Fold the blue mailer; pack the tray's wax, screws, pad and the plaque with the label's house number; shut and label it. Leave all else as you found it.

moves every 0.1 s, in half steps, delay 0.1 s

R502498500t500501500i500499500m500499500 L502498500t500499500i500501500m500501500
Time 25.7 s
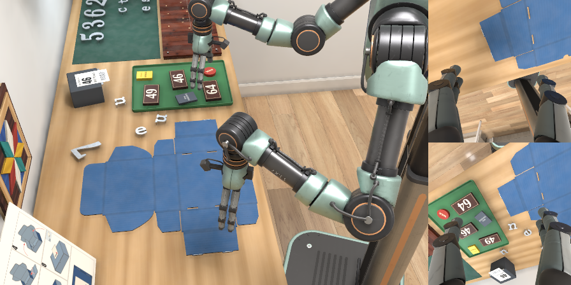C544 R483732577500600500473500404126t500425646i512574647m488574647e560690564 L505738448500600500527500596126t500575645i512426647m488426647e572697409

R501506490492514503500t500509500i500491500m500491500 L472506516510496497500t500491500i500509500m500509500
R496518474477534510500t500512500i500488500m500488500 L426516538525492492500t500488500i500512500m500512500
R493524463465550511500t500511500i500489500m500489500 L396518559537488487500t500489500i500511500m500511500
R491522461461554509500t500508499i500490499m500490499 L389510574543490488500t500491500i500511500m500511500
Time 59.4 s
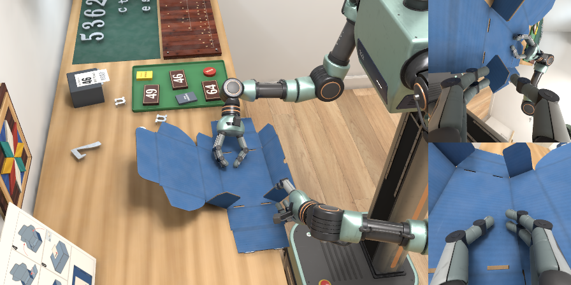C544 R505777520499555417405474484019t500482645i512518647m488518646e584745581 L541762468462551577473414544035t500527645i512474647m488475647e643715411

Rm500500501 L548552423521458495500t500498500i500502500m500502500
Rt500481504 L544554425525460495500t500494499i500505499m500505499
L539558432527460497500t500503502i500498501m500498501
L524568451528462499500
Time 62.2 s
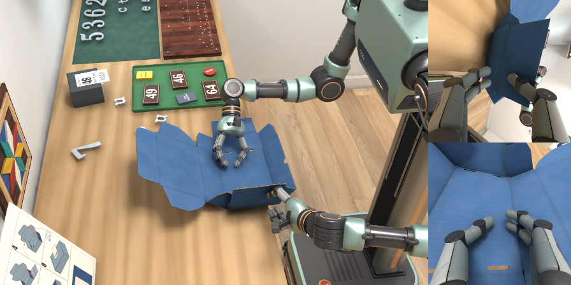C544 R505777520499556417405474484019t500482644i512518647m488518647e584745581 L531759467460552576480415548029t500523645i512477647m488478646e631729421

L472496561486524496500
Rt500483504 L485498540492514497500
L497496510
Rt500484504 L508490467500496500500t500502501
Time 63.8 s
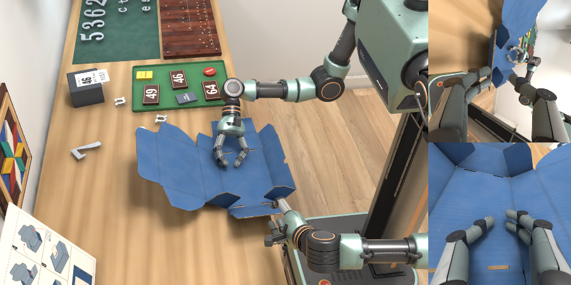C544 R505777520499556417405474484019t500482645i512518647m488518647e584745581 L531744445469552580485414549030t500524646i512477647m488478646e628704401

hold
hold
Rm500501500
Rt500484504
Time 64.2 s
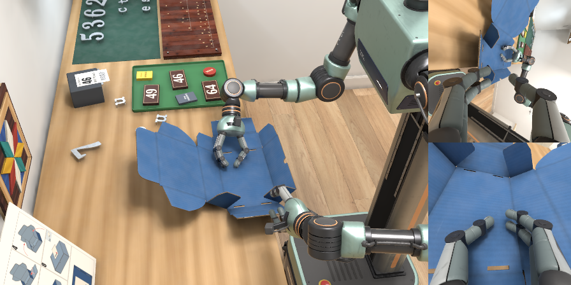C544 R505777520499556417405474484019t500482644i512518647m488518647e584746581 L531737446469552580485414549030t500524646i512477647m488478646e628696397

hold
L503498504
L505496505
hold
hold
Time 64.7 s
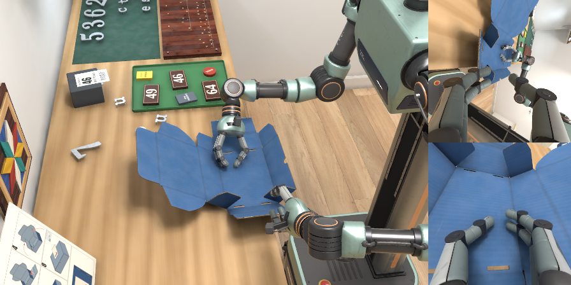C544 R505778520499556417405474484019t500482644i512518647m488519647e584745581 L531736446469551580485414549030t500524646i512477647m488478646e628694397

hold
R509486505t500477504i500507500m500506500 L492494545495506507500t500495500i500505500m500504501
R511456509t500472503i500510500m500509500 L483488585490516519500t500494498i500504499m500503499
R514442530501504494500t500476501 L478488598479528536500t500496500i500503500m500503500
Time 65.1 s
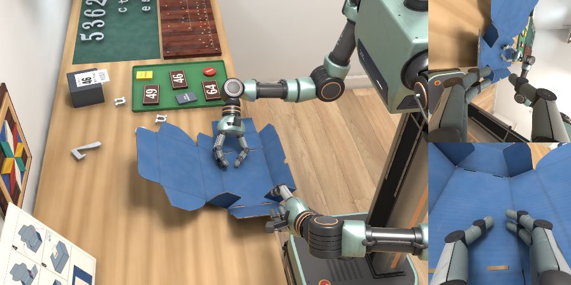C544 R505777520500556417405475483026t500476646i512519647m488520647e584746581 L531736449469552580487415550029t500524646i512478647m488478647e628697398

R519448555499512488500t500501499 L479496584472538547500t500494498i500504499m500504499
R522462563499524472500t500512498 L482512576469546553500t500490497i500508498m500508498
R521468557497534457500t500515498 L481526572469548553500t500498500i500502500m500501500
R518472551496540451500 L479532570471550553500t500503502i500499501m500499501
